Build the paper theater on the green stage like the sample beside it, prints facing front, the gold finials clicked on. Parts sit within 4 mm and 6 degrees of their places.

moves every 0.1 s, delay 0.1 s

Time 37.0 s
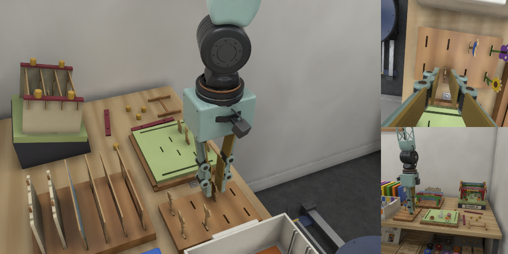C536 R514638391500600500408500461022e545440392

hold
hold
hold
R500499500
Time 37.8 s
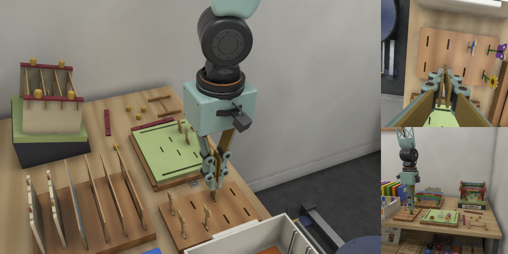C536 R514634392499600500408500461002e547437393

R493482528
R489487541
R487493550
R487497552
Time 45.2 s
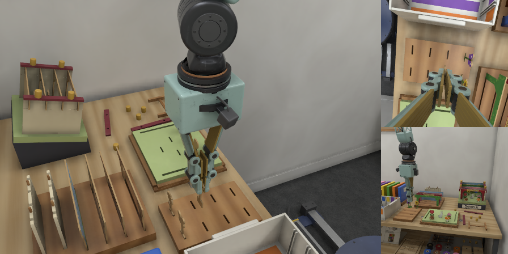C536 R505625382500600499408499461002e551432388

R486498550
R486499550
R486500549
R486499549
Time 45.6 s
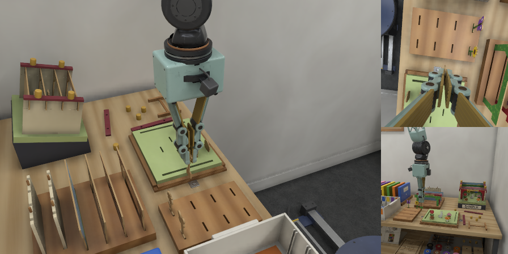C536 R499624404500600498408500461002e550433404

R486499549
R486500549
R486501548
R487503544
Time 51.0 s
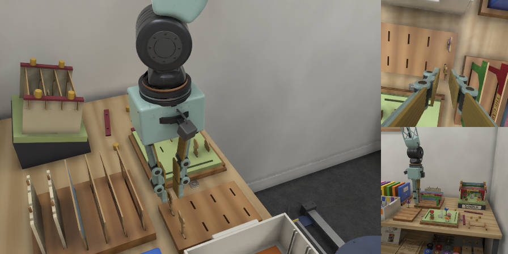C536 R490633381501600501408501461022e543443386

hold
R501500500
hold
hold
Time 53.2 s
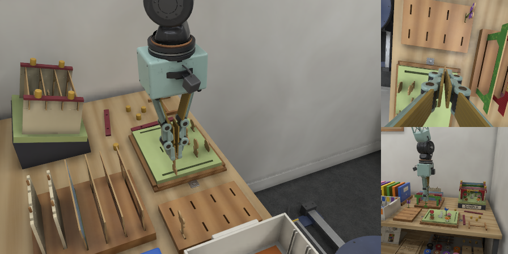C536 R492623407500600499408499461002e548435406

R504504545
R503507534
R501510523
R500511513
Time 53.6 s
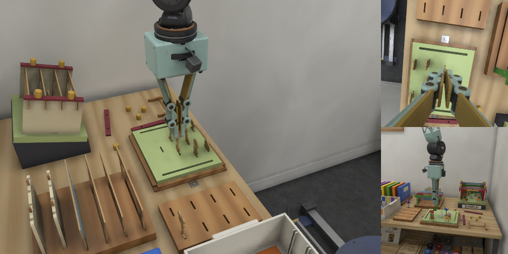C536 R493625427500600498408499461002e548436419

R500511505
R500508500
hold
R500500500
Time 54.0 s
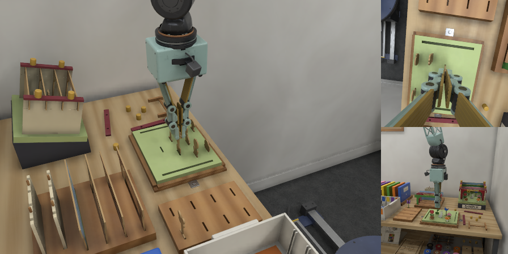C536 R493629430500600500408500461002e546440421

hold
R500500500
hold
R500502500
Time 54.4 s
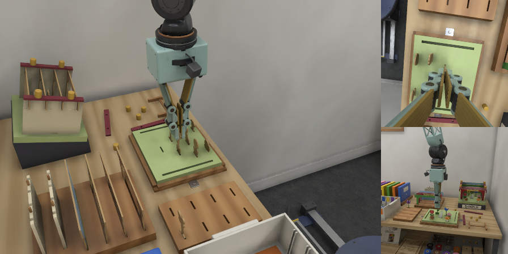C536 R493629430500600500408500461002e546440421

R500504500
R500505500
R500505500
R500506500
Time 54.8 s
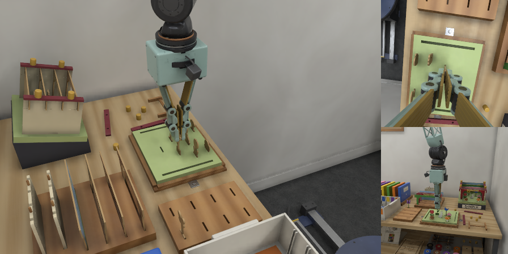C536 R493631430500600500408500461002e546441421

R500506500
R500504500
R500502500500500500510
R500501500500500500509
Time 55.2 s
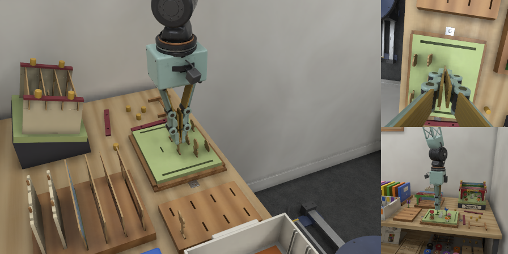C536 R493633430500600500408500461002e544442422

hold
hold
hold
hold
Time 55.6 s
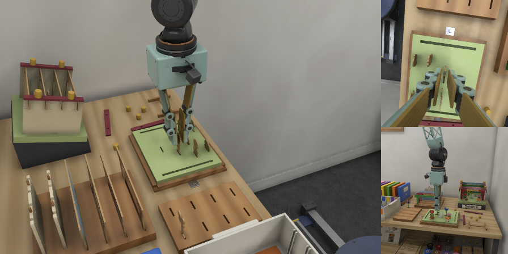C536 R493633430500600500408500461015e544443422

hold
hold
hold
hold
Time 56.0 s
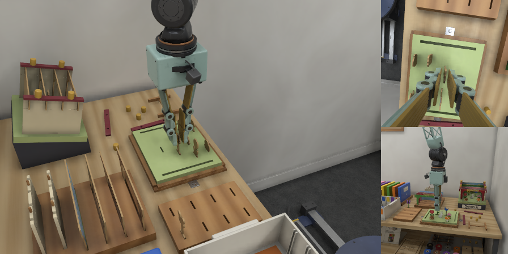C536 R493633430500600500408500461015e544443422

hold
R500488500
R500476499
R501471495
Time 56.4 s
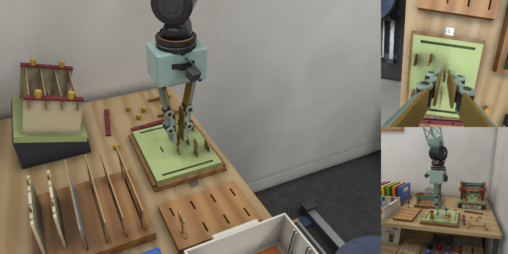C536 R493630430500600500408500461015e545441422

R501477489500500500507
R501483476
R502487463
R502493453
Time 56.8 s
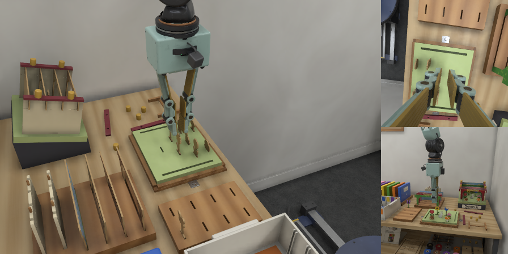C536 R494620423499600500408499461021e551433417

R503497448
R503499446
R502500446
R502500447
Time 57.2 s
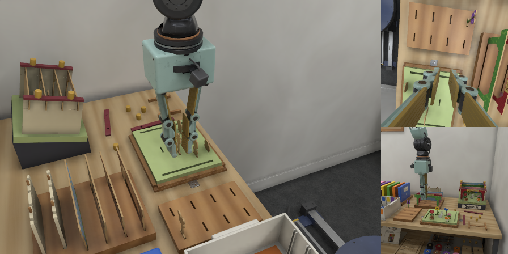C536 R495619400500600501408500461022e551430401

R503501446
R503503447
R502506450
R502511460
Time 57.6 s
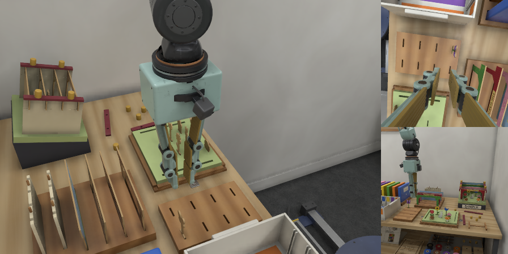C536 R496620377500600501408500461022e552431385

R502516470
R501523485
R499528495
R499526501
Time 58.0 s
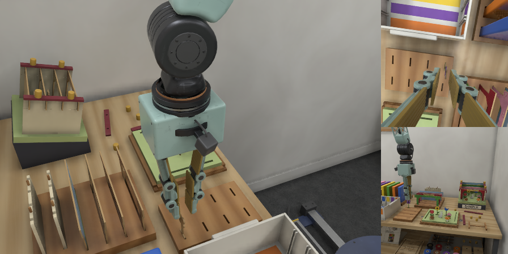C536 R497628366500600501408501461022e549436375

R500520501
R500510500
R500503500
hold
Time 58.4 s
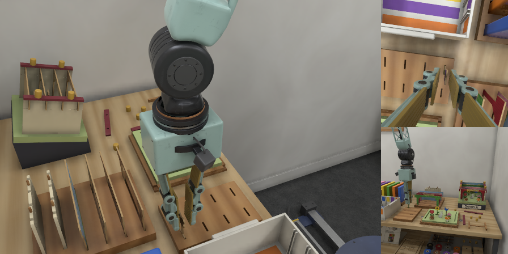C536 R497635366500600500408500461022e544443375

hold
R500500500500500500478
R500500500
hold
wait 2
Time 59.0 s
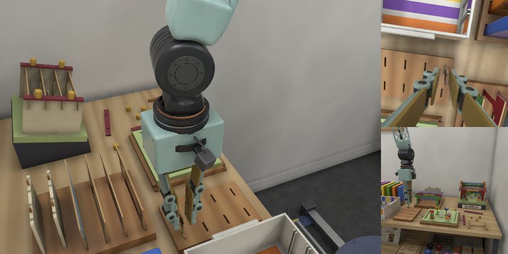C536 R497635366500600500408500461022e545443375

hold
hold
hold
R500499500
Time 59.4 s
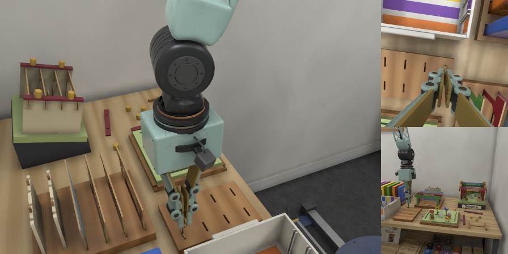C536 R497635366500600500408500461002e545443375

R500493500
R500486501
R499481505
R497480512
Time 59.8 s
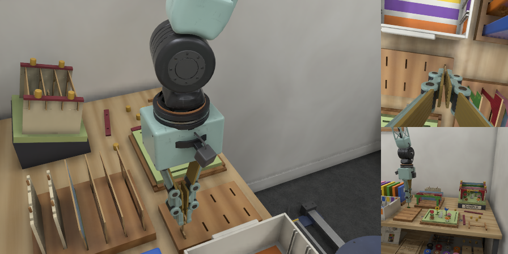C536 R497632366500600500408500461002e546440375

R494483525
R492488537
R490493546
R489495550
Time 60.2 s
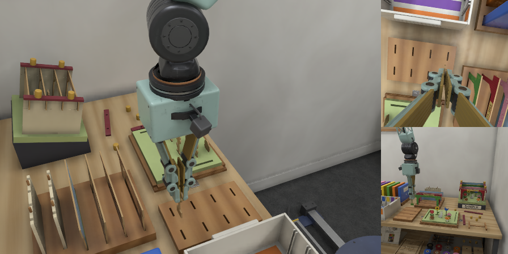C536 R495625374500600500408500461002e549435383

R489497552
R489499553
R488499552
R489499552
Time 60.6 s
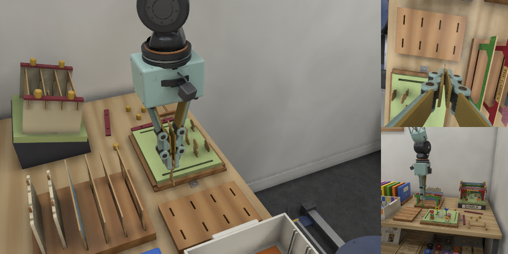C536 R489623398500600499408500461002e547436400

R490500551
R489502550
R490505544
R492507536
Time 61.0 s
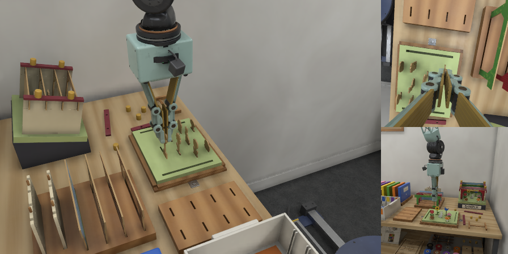C536 R485622418500600499408500461002e546438415

R494509525
R496510515
R498511506
R500508502
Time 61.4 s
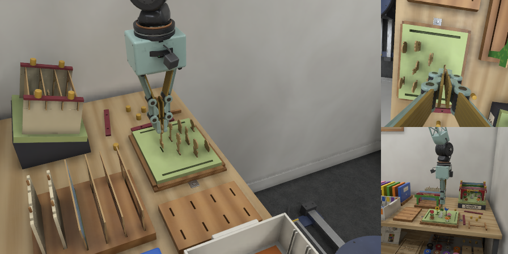C536 R482626433501600499408500461002e544443423

R500505500
hold
hold
hold
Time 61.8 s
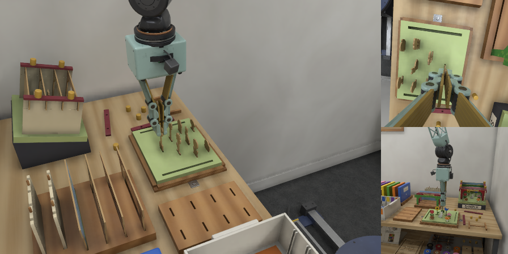C536 R481629434500600500408500461002e543444423

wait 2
R500501500
R500503500
R500504500
R500505500
R500505500
